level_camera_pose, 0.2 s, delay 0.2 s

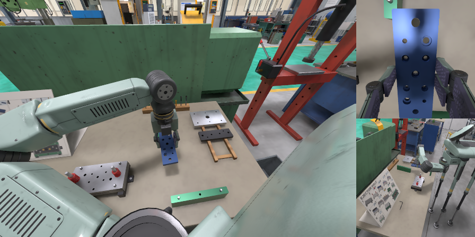R -45 395 289, 1 100 0, 98 -1 21, 56. Base. Camera 503, 0 67 74, 100 0 0
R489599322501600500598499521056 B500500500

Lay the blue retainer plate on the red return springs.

R467594321500600500572500570046
